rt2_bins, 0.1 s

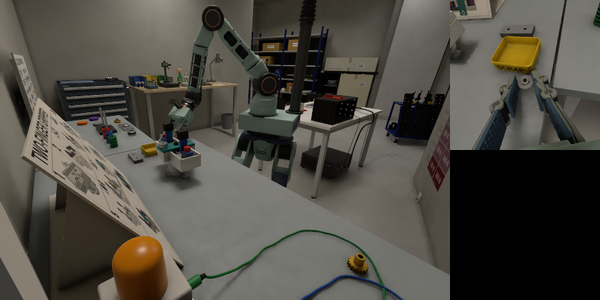R 405 -320 24, 81 0 -58, 1 -100 0, 25. Base. Camera 1062 319 349, -82 -42 -38, -46 89 1

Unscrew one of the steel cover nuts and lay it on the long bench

0 128 129 133 127 129 130 255 128 128 128
